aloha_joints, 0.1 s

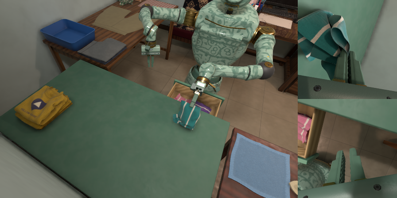R joints 121 63 -98 104 -111 92 -18, 569 -311 890, 20 16 -97, 51 -86 -4, 10. L joints 101 14 -90 83 53 -85 15, 739 31 881, 84 1 -55, 55 0 84, 2. Torso joints 168. Base. Camera 1311 67 1541, -57 -29 -77, -49 87 3
[1.762, 0.242, -1.569, 1.441, 0.928, -1.481, 0.255, 0.02, 2.106, 1.106, -1.719, 1.813, -1.937, 1.603, -0.307, 0.09, 0.168, 0.000, 0.000, 0.000]

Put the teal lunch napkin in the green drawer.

[1.697, 0.272, -1.605, 1.550, 0.801, -1.535, 0.383, 0.00, 2.106, 1.107, -1.719, 1.813, -1.937, 1.603, -0.306, 0.09, 0.168, 0.000, 0.000, 0.000]
